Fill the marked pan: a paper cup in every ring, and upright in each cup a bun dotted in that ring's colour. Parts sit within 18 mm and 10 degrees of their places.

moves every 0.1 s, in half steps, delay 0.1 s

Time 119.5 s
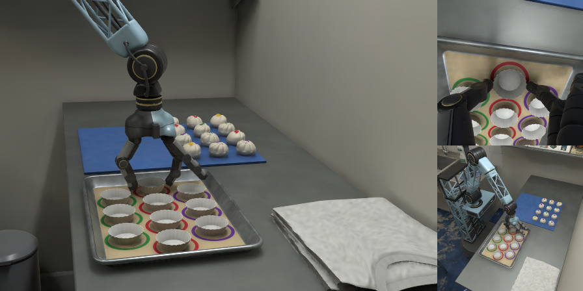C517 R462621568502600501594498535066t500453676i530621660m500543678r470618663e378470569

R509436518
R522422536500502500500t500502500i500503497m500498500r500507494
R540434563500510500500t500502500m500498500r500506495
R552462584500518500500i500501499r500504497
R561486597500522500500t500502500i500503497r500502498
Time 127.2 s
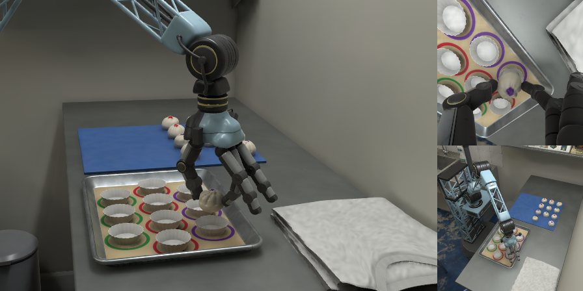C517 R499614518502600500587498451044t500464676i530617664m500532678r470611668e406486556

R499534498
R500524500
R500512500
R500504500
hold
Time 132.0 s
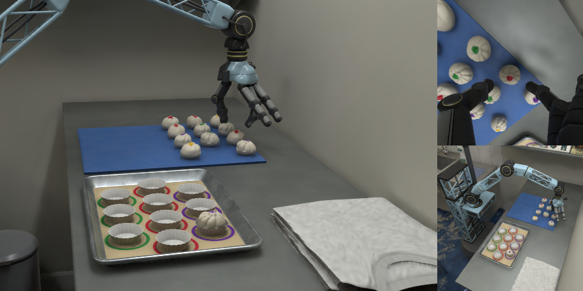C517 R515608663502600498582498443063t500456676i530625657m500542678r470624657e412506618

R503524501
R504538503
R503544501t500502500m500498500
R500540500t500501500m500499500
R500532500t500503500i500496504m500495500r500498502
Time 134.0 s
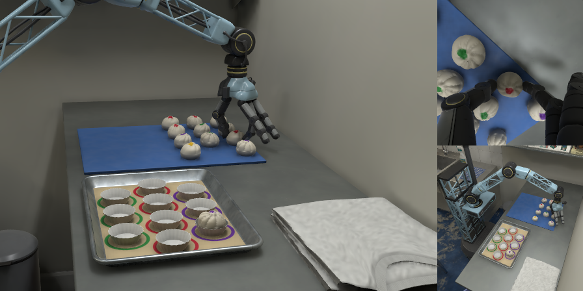C517 R515620664502600498582498443047t500462676i530615665m500533678r470617663e415510620

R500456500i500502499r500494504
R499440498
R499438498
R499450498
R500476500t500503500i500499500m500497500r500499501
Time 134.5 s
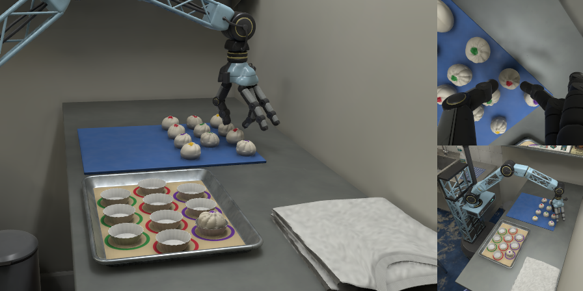C517 R515607663502600499582497443041t500465675i530617664m500529677r470612667e412506618

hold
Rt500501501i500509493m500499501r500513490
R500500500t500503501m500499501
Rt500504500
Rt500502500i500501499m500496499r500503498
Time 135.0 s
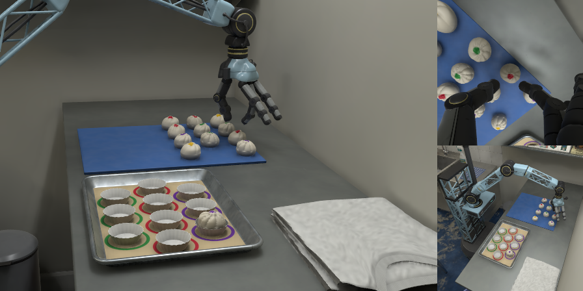C517 R515606663502600498582498443036t500468676i530624658m500528678r470623658e412506618

Ri500501499m500502500r500502499
R500500500500502500500t500496500m500506500
R503502501500504500500t500492500m500510500
R503506501500508500500t500489500m500511500
R505508502500510500500t500489500m500511500
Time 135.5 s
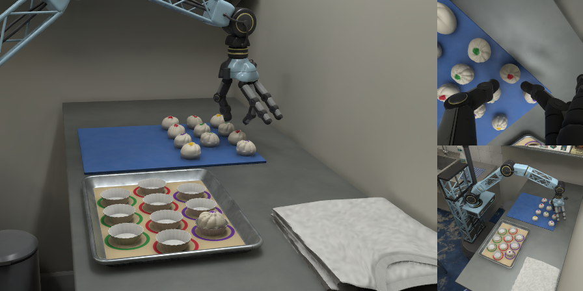C517 R516607664502600498581498441049t500463676i530624657m500535678r470623658e413507619

R504508503500510500500
R504506503500508500500
hold
hold
hold
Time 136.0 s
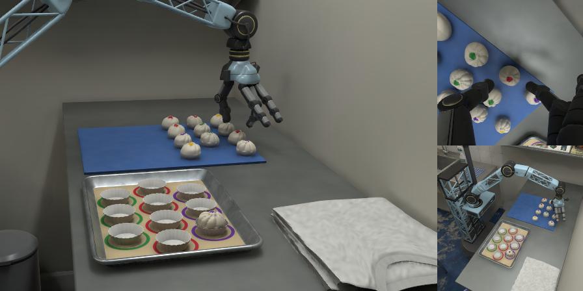C517 R517608664502600498577498437063t500456676i530624657m500542678r470623658e413508619

R500510500
R502524499
R502540499
R500544500t500502500m500498500
R500540500t500501500m500499500
R500532500t500503500i500496503m500495500r500499501
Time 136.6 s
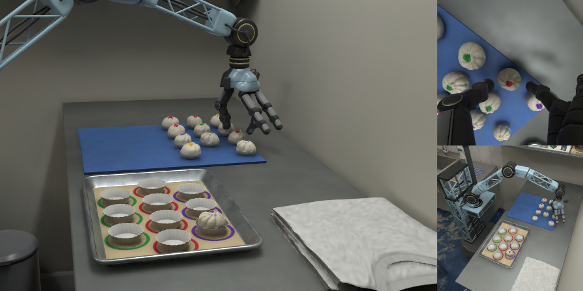C517 R517616664502600498577498437062t500456676i530624657m500542678r470623658e415511621

R500522500t500501500i500501500m500499500r500501499
R500514500t500501500i500501499m500498500
R500506500t500504499i500498502m500495499r500499500
Rt500501500i500501500m500499500r500502498
Rt500503500i500498502m500496500r500501499
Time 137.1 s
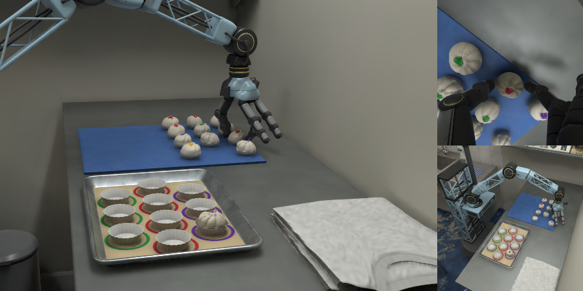C517 R517620664502600498577498437055t500459675i530623658m500537678r470620661e416512621

Rt500501500i500502498m500499500r500505495
Rt500504500m500496500
Rt500507500m500495500
Rt500510500
Rt500499500m500500501
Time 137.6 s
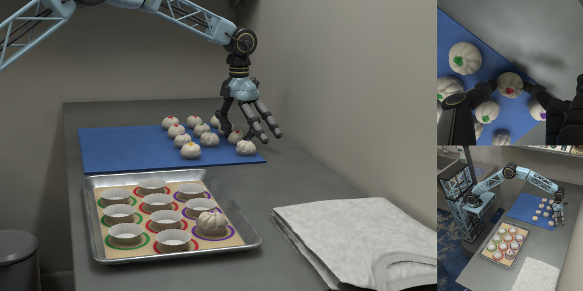C517 R517620664502600498577498437047t500464676i530625657m500534678r470620661e416512621

Rt500501500i500498502m500495499r500504497
Ri500495505m500494498r500501499
Rt500503499i500493506r500499501
R498490501i500492506m500496499r500497502
R498478501t500504499i500495504r500496503
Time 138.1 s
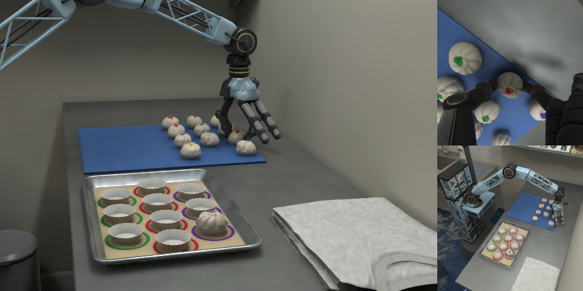C517 R517620664502600498577498437046t500463676i530618663m500532678r470619662e416512621

R500456500i500494504
R499442498i500495504r500495504
R499440498
R500452500
R500472500
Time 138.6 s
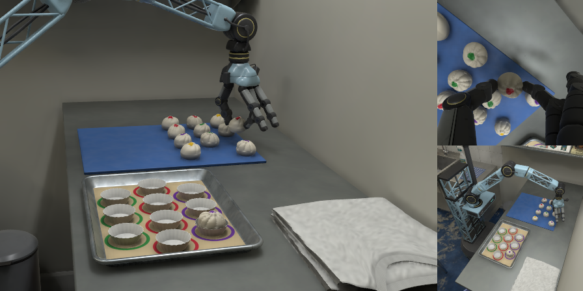C517 R517607664502600498577498437045t500464676i530612668m500533678r470613666e413508619

hold
hold
hold
R498500483
R493500463
R486498431500498500500
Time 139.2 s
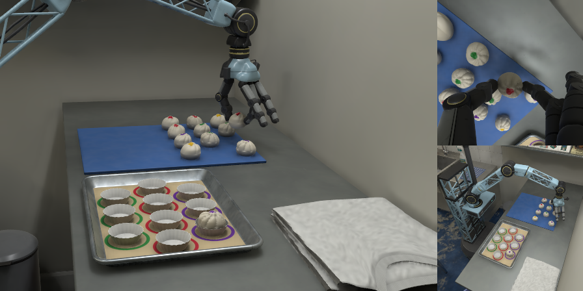C517 R516606662502600498577497437044t500464676i530611668m500532678r470613667e412506618

R479498408500496500500
R476498392500494500500
R474498388500494500500
R475500385500494500500
R475498385500494500500
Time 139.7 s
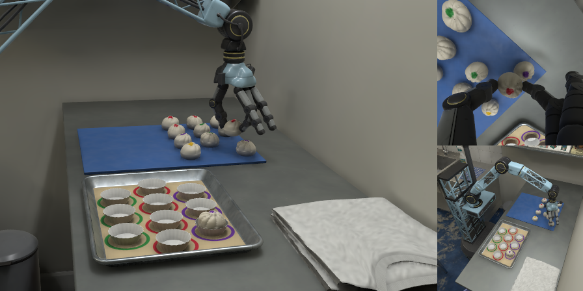C517 R511606638502600499580498440044t500465675i530611668m500532678r470613667e406493605

R475498385500494500500
R475498385498494501500
R473500386498494501500
R476500387498492501500
R476498387498492501500
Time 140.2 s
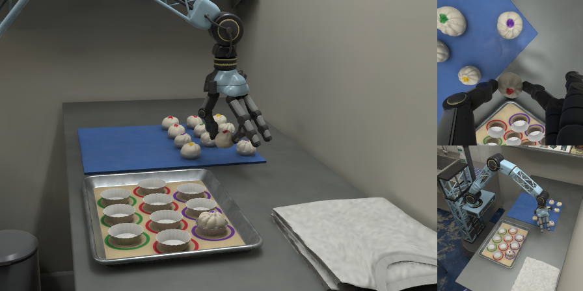C517 R505607609502600499583497445044t500465675i530611668m500532678r470613667e400485591

R475498385498492501500
R473498386500492500500
R473500386500490500500
R475500385498490501500
R475500385499492503500
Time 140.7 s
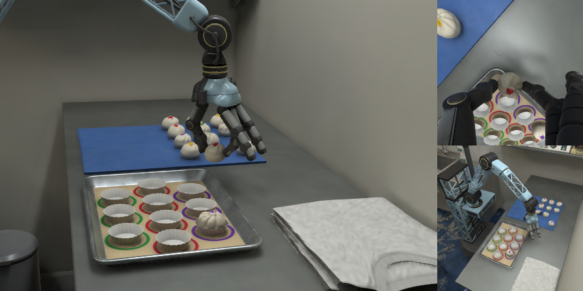C517 R498607578502600499588497453044t500465675i530611668m500532678r470613667e396479579

R475498385498492501500i500501499r500501499
R475500385500492500500
R474500388500492500500
R473500386498494501500i500499501r500498501
R475498385498494501500
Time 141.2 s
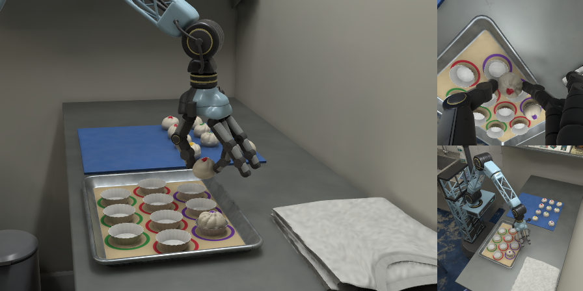C517 R493607552502600500591498458044t500465675i530612667m500532678r470613666e393477568

R476498387498494501500r500497502
R473500386498494501500i500501499
R474500388498494501500
R474500388498494501500
R475502390500494500500i500499500
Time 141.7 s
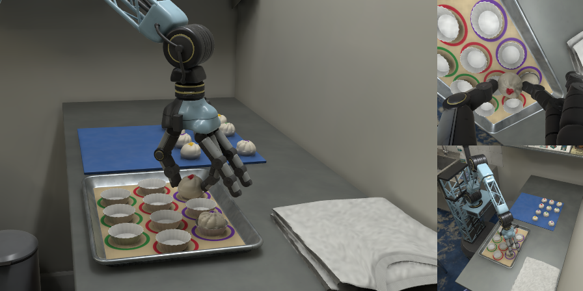C517 R486606523502600499593498464044t500465675i530612667m500532678r470610668e392477557

R477510398
R481518411497498499500
R486534435497498499500
R491542458e525516488
R496546478e529518495
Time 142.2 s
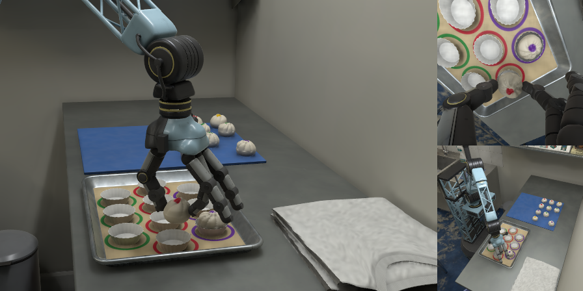C517 R482611501502600499594498466044t500465675i530610667m500532678r470610668e396480549

R499542494
R498530501
R498520501
hold
hold
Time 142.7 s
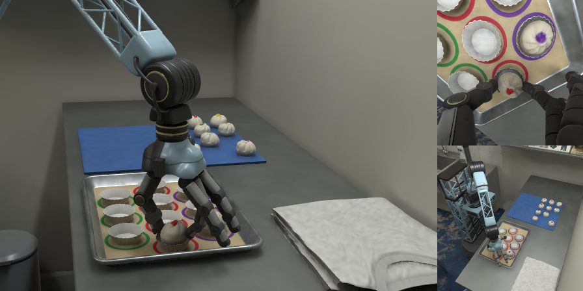C517 R481620500502600499594498466044t500465675i530610667m500532677r470610668e399482549

hold
R500502500t500501500m500498500
Rt500499500m500499500
Rm500501500
R500498500m500500499
R500482500m500501500
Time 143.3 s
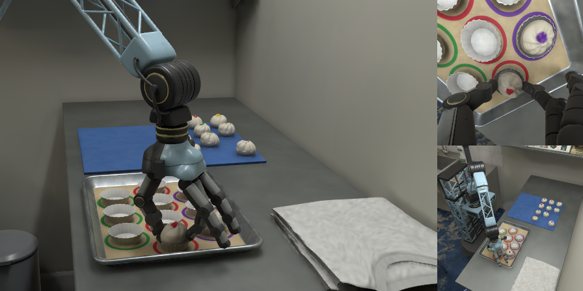C517 R481620500502600499594497466044t500464675i530610667m500532678r470610668e399482549

R500462504t500499500
R502438523t500495500i500504497m500505500r500504497
R504430549501502502500t500491500i500509494m500509500r500509493
R508446581501508502500i500510493r500511492
R511472604500512500500i500509493m500506501r500510493
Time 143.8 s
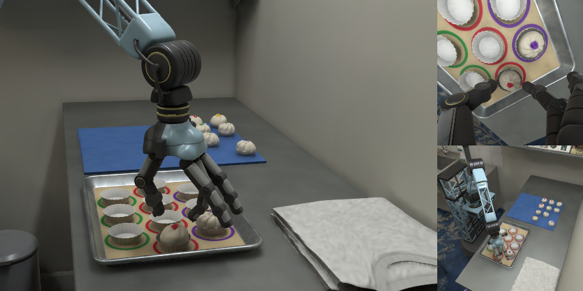C517 R482607508502600499593498464058t500458675i530618662m500540677r470618663e393477554

R511492615502514499500r500506495
R511498617503516501500i500504497
R511500615501518502500r500503497
R512500616501518502500i500501499
R512500616500518500500
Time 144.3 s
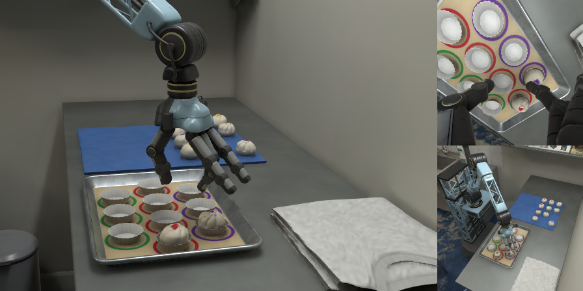C517 R485606537502600498587498451064t500456675i530624657m500543678r470622660e389475566

R511500615502520499500
R511500615502522499500r500504496
R511500615503524501500
R511500615503524501500
R512500616500524500500
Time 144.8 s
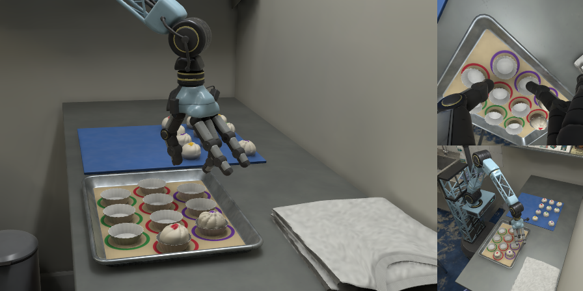C517 R487606566501600499576498435064t500456675i530624657m500543678r470622659e388475577

R510498615500526500500r500503497
R510500615502526499500
R511500615502526499500r500503497
R511500615502524499500
R511500617501524502500
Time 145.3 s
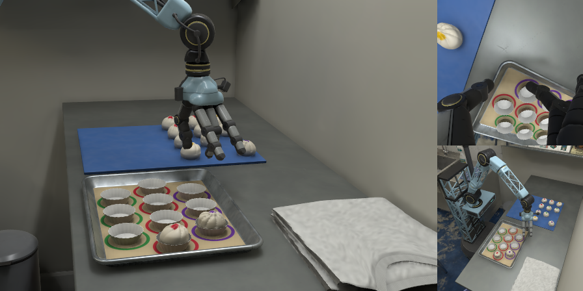C517 R490606592501600498561497420064t500456675i530624657m500543678r470621660e389478589

R511500615503524501500
R511500615502522499500r500503497
R511500615502520499500
R510498615500520500500
R511500615500518500500r500503497
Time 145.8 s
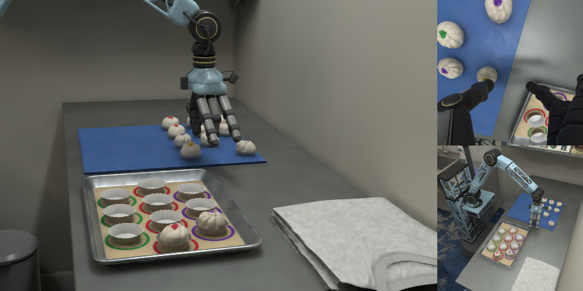C517 R492606622501600498543498410064t500456675i530624657m500543678r470620661e392483603

R511502615500516500500
R511502613502516499500r500503497
R510506607502514499500r500503497
R508508594502512499500r500503497
R507510568502508499500r500507494
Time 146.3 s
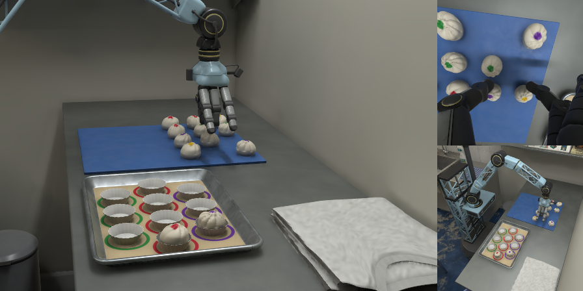C517 R495607652501600497529497404064t500456675i530624657m500543678r470618663e395491617

R505512542502506499500
R503506519r500508493
Rr500503497
hold
hold
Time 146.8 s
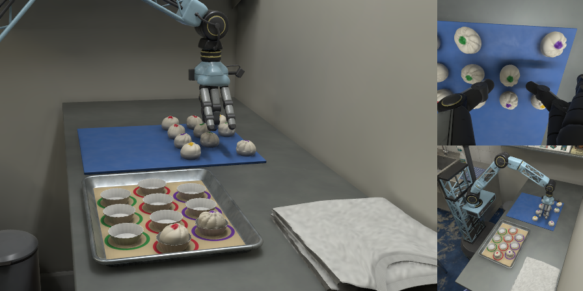C517 R495608658501600498527498404064t500456675i530624657m500543678r470625657e396493620

hold
R499512498
R501526497
R501540497
R500544500t500501501m500498500
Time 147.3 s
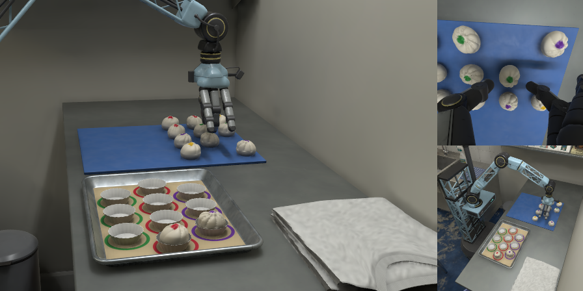C517 R495612657501600498527498404064t500456675i530624657m500543678r470625657e397494620

R500540500500500500500t500500501m500499500
R500534500t500503500i500497503m500495499r500496503
R500524500t500501500i500501500m500498500r500500501
R498514501t500501500
R500506500t500504500i500499501m500496500r500498502
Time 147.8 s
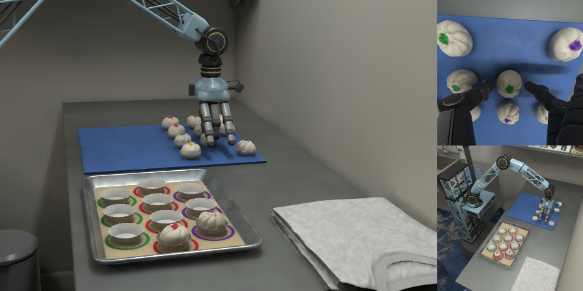C517 R495620657501600498527498404059t500457676i530625657m500540678r470623658e399497622

Rt500501500i500500499m500499500r500501499
Rt500502500i500500499m500497500
Rt500503499i500499501m500495499r500497503
Rt500503500i500504497m500497500r500501499
Rt500506500m500495500
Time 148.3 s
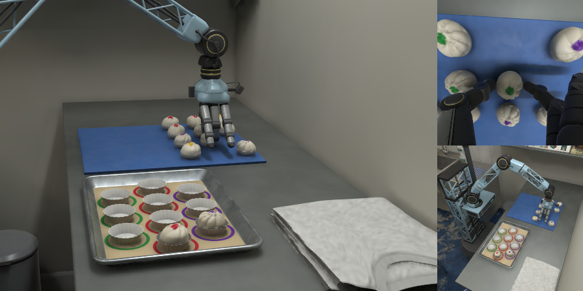C517 R496621657501600498527498404052t500460676i530620661m500535678r470623659e399497622

Rt500509500m500496500
Rt500501500m500499500
Rt500501500i500500499m500495499r500498502
Ri500498502r500495504
R499498498t500503500i500497503m500493499r500494505
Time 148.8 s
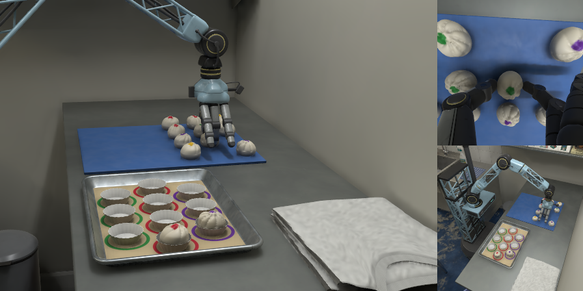C517 R496621657501600498527498404048t500462676i530621661m500534678r470623658e399497622

R499490498t500503499i500498501m500494499r500493506
R500478500i500498501r500494505
R498456501t500504499i500498502r500493505
R498440501i500494504
R500438500
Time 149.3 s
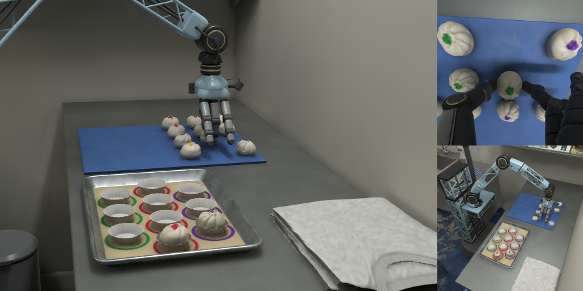C517 R495615657501600498527498404046t500463676i530617664m500532678r470613666e397494620

R500452500i500497502r500498501
R500472500i500498501
hold
hold
hold
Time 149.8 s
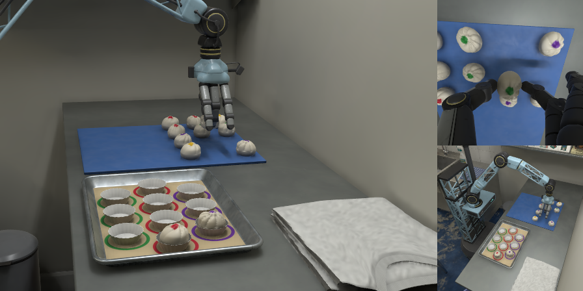C517 R495606657501600498527498404045t500463676i530610668m500532678r470610668e395492619

hold
R497500484
R491500464500498500500
R484498430500496500500
R478496409500496500500
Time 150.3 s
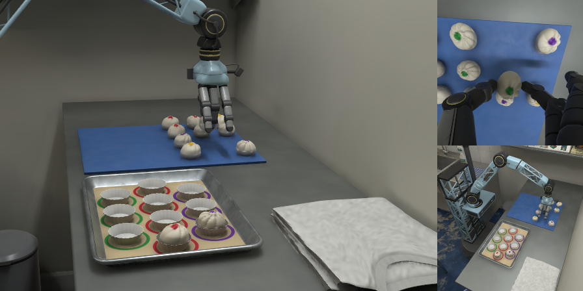C517 R494607651501600498528498404045t500463676i530610668m500532678r470610668e394490616

R472498391500496500500
R472500387500494500500
R472500387500494500500
R472498387498494501500
R470498388498492501500
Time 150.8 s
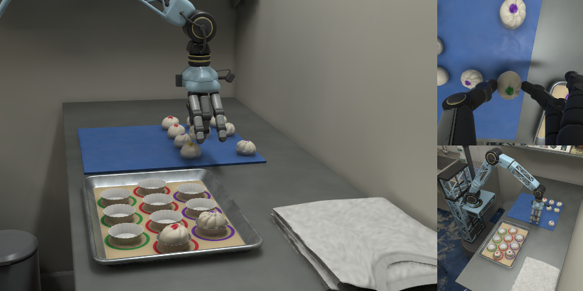C517 R486607620501600498533498406045t500463676i530610668m500532678r470610668e388480602

R470500388498492501500
R471500385498492501500
R471498385498492501500
R472498387498490501500
R472500387500490500500
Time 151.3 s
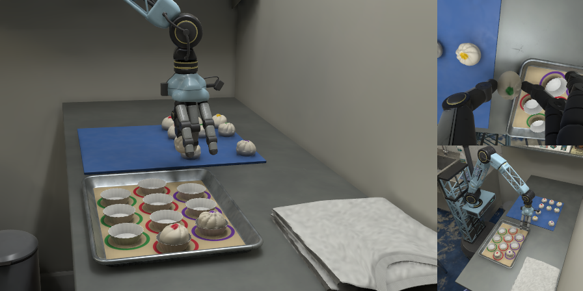C517 R479607591501600498541498409045t500463676i530610668m500532678r470610668e382474589

R472500387500490500500
R470498388498492501500
R470498388498492501500
R472500387498490501500
R472500384498490501500
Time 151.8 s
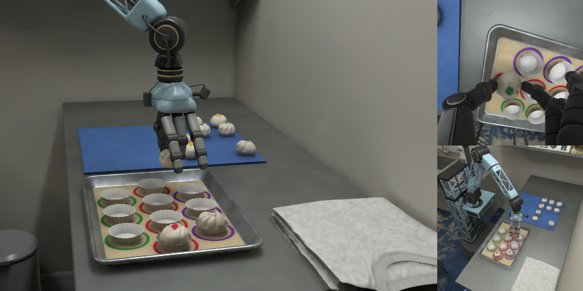C517 R472607563501600498549498413044t500463676i530610668m500531678r470610668e378470578

R472500387498492501500
R470500388498492501500
R470500388500492500500
R470498388500494500500
R472498387497494499500
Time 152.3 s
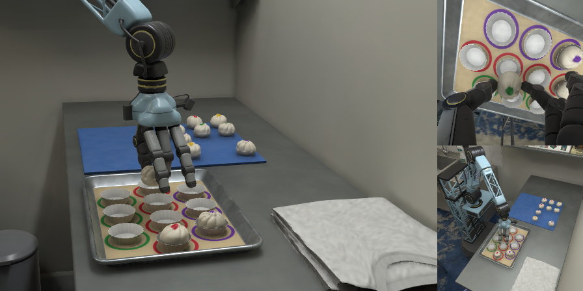C517 R465607537501600499554499416044t500463676i530610668m500531678r470610668e376469569

R472498387497494499500
R471500390498494501500
R473508400
R478518413498496501500
R483532433
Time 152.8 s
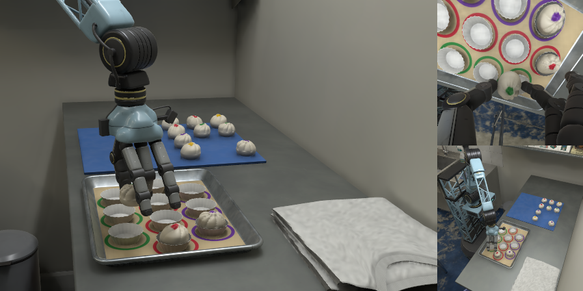C517 R459608511501600499558498418044t500464676i530610668m500531678r470610668e378470561

R488542452
R496546478
R498542492
R500530500
R499520503
